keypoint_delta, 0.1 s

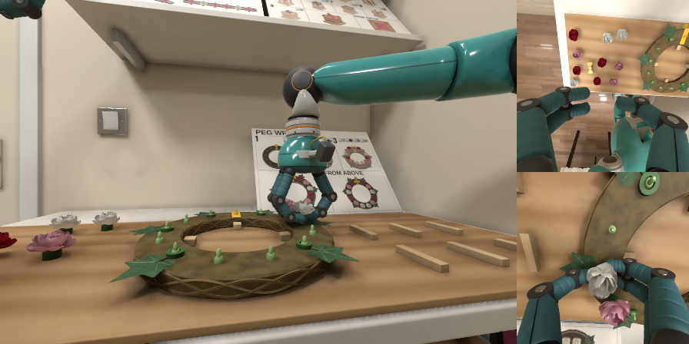R 78 87 342, 0 100 -1, -96 0 -27, 7, tips 0 -15 130, 12 10 131, -12 9 131. L -343 -198 243, 0 100 0, 99 0 16, 32, tips 0 25 130, 12 -24 131, -12 -24 131. Base. Head -9 0. Camera 980, 0 0 100, 100 0 0

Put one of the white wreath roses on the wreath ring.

R500500500496500499504500501 L500500500504500501496500499t500500500i500500500m500500500 B500500500
